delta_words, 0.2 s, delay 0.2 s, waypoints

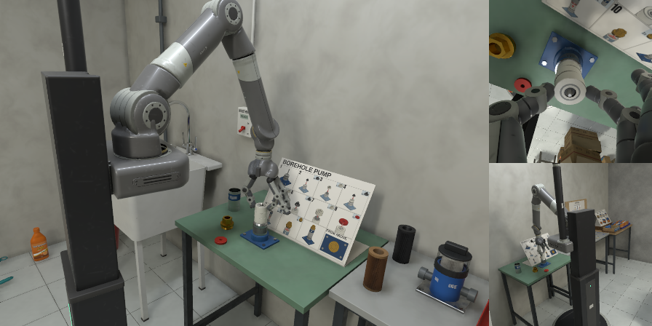R 83 509 1107, 1 100 -9, 93 -4 -36, 43, tips 0 -35 176, 30 94 176, 0 31 178, -30 105 172. Base. Camera 659, 1 30 95, 100 -4 0

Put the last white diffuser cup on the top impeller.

R right 0 ccw 1 open 6t500489504i500510495m500507504r500508494 B500500500
